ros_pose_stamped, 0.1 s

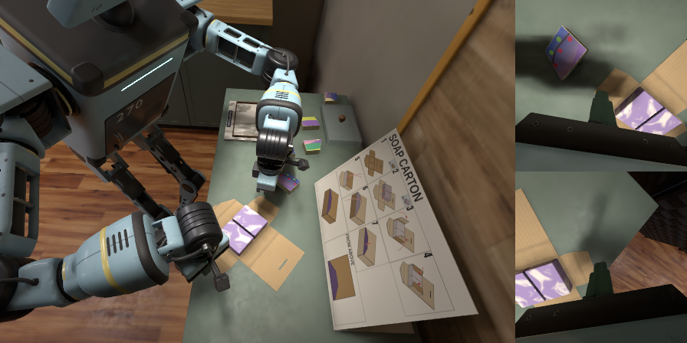R 499 -262 63, -2 -7 -100, -25 -97 7, 0. L 521 16 59, 0 4 -100, 27 -96 -4, 0. Base. Camera 673 -382 695, -26 55 -79, 87 49 5
right_pose: {position: {x: 0.4991, y: -0.2622, z: 0.0630}, orientation: {x: 0.992, y: -0.124, z: -0.007, w: 0.034}}
right_gripper: {position: 0.0000}
left_pose: {position: {x: 0.5215, y: 0.0158, z: 0.0592}, orientation: {x: -0.990, y: -0.136, z: -0.004, w: 0.022}}
left_gripper: {position: 0.0000}
base: {forward: 0.0000, left: 0.0000, turn_left: 0.000}

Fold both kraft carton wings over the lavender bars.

right_pose: {position: {x: 0.5000, y: -0.2616, z: 0.0562}, orientation: {x: 0.992, y: -0.124, z: -0.007, w: 0.034}}
right_gripper: {position: 0.0001}
left_pose: {position: {x: 0.5219, y: 0.0270, z: 0.0587}, orientation: {x: -0.998, y: -0.060, z: -0.003, w: 0.026}}
left_gripper: {position: 0.0002}
